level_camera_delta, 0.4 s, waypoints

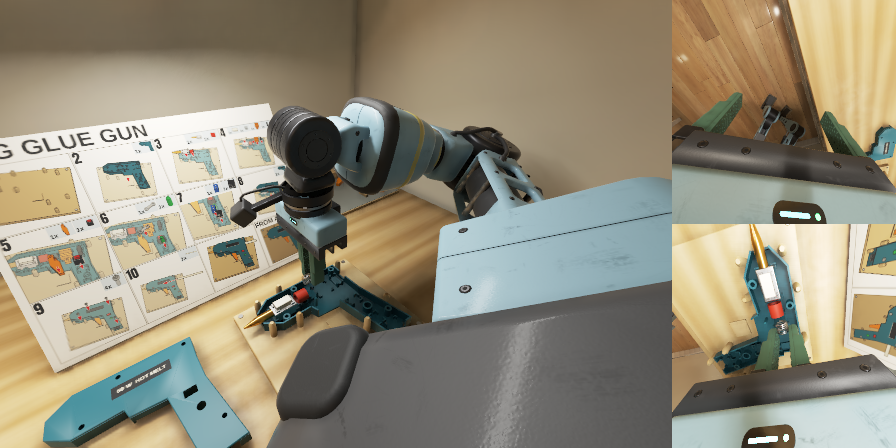R -37 308 328, 1 100 1, -62 0 78, 15. L -357 202 -229, 0 100 0, -8 0 100, 110. Base. Head -70 34. Camera 369, 0 55 83, 100 0 0

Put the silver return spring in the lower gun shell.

R501503498500500500495 B500500500 E500500
